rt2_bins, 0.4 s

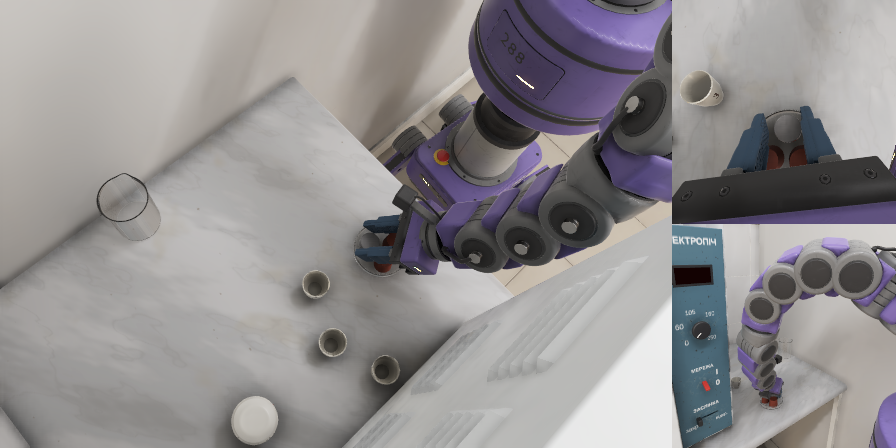R 550 95 881, 38 -51 -77, -81 -59 -1, 38. Camera 812 223 1704, -27 -21 -94, -79 60 9

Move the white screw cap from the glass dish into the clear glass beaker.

0 128 128 128 128 128 128 161
